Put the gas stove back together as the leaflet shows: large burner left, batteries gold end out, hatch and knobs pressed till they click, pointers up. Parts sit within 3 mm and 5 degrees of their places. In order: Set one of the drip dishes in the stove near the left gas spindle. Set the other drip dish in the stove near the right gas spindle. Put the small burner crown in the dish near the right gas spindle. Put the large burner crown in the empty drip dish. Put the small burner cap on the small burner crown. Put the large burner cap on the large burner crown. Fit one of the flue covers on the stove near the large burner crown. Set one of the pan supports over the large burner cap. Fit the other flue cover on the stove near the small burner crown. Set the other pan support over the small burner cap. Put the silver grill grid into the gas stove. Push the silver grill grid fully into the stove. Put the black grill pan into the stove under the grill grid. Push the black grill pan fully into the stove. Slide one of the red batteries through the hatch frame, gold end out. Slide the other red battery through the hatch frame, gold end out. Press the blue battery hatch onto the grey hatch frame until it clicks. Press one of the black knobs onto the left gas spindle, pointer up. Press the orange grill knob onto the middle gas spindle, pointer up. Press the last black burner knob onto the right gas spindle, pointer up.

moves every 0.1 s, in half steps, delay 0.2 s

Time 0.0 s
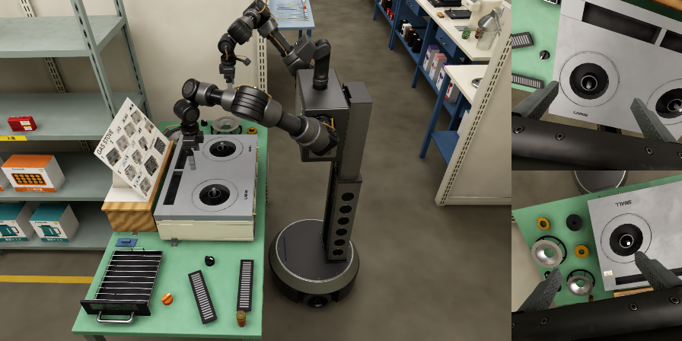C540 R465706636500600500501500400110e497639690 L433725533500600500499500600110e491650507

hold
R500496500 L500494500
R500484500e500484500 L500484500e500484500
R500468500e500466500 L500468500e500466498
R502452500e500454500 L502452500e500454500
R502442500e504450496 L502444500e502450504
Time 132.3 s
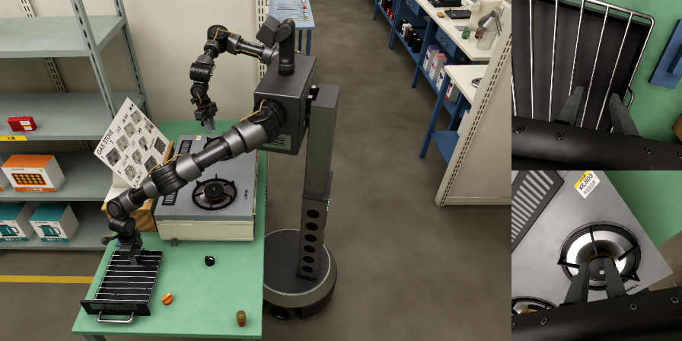C540 R438750617514599491553500585023e450662678 L368810477500600500504500600040e420706484

hold
L502498499500500500460
hold
hold
hold
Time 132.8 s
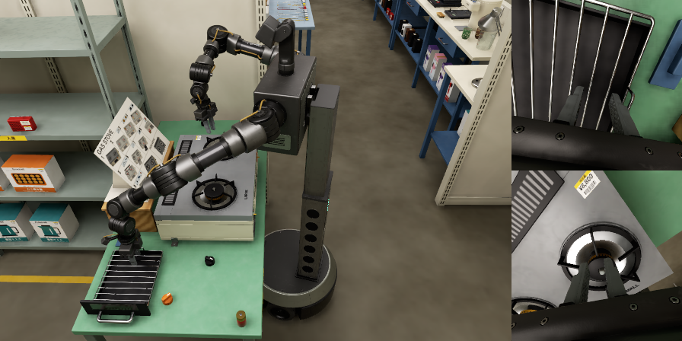C540 R438751617514599491553500585023e450662678 L368810477500600500504500600040e420706484

L500496500
L500476500
L500454500
L500442500
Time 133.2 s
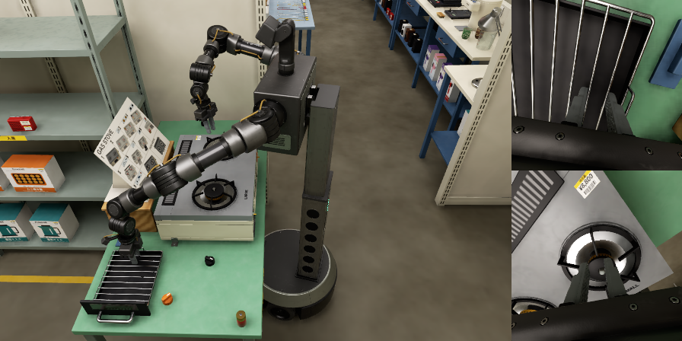C540 R438751617514599491553500585023e450662678 L368810477500600500504500600028e420706483

L502440501
L501440502
L500438500
L500428500
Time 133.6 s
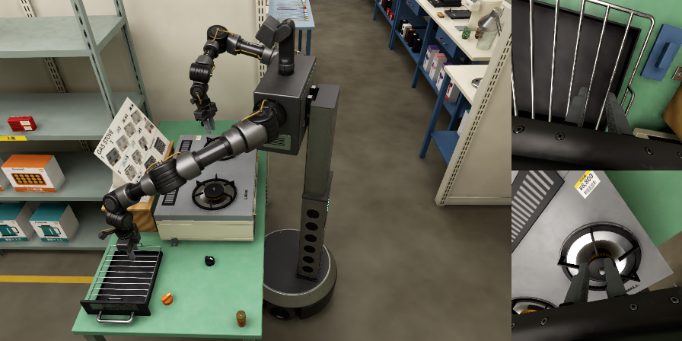C540 R438751617514599491553500585023e450662678 L368802477500600500504500600028e421698478

L500426500e508448483
L502450499
L502480501
hold
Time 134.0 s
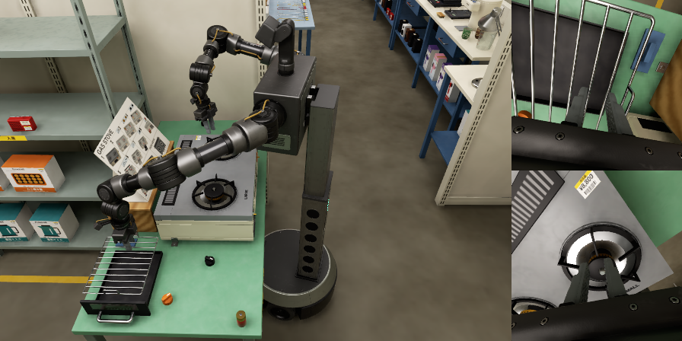C540 R438751617514599491553500585023e450662678 L368787477500600501504499600028e423689474

R498500501 L498500501
hold
L500498500498500501500
B499500501
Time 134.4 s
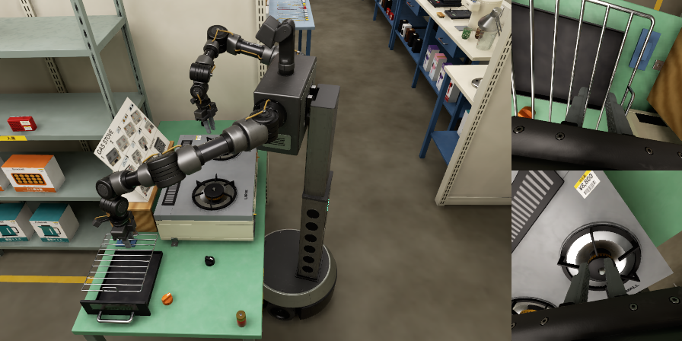C540 R438751617514599491553500585023e450662678 L368784477500600501504499600028e423687473

B492500508
B479500519
L507496494 B465499533
R514494492 B454498544
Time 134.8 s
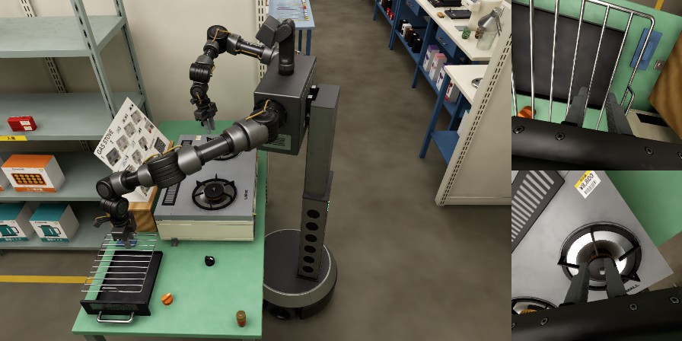C540 R438751617514599491553500585023e451662677 L368784476500600500504500600028e425687472

R520492489 L520492489 B446497552
R517494493500498502500 B440497556
B437497557
L499494506 B438497556
